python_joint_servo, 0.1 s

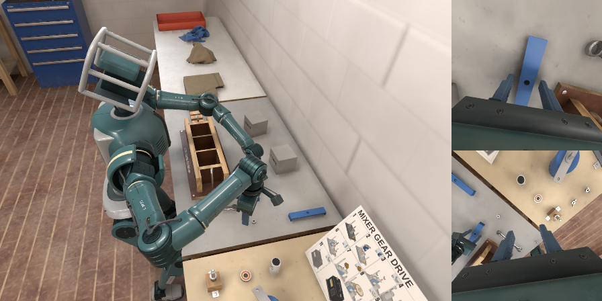R joints 141 76 -124 109 -75 101 64, 378 -396 295, 1 0 -100, -56 -83 0, 52. L joints 84 -7 -112 56 -82 70 -25, 503 -65 28, -1 0 -100, -100 -5 1, 52. Torso joints 420. Base. Camera 182 -905 1065, 17 72 -68, 97 -22 1
right.servo_j([2.462, 1.334, -2.166, 1.894, -1.305, 1.768, 1.126])
right.gripper.move(0.052)
left.servo_j([1.475, -0.114, -1.948, 0.972, -1.434, 1.216, -0.444])
left.gripper.move(0.052)
torso.move(0.420)
base.move(0.000, 0.000, 0.000)

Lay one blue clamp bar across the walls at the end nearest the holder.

left.gripper.move(0.012)
